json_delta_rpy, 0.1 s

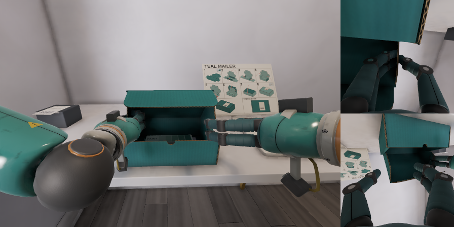R 463 -122 141, 87 39 -30, -40 91 3, 72, tips 0 -45 145, 12 44 146, -12 44 146. L 551 112 122, 99 4 -12, -5 100 -4, 0, tips 0 8 144, 12 -5 146, -12 -6 146. Base. Head 0 20. Camera 201 0 262, 94 0 -34, 0 -100 0

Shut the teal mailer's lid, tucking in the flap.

{"right": {"position": {"x": -1.3, "y": 0.1, "z": 6.3}, "rotation": {"roll": 0.2, "pitch": 3.3, "yaw": 1.5}, "grip": 0.58}}
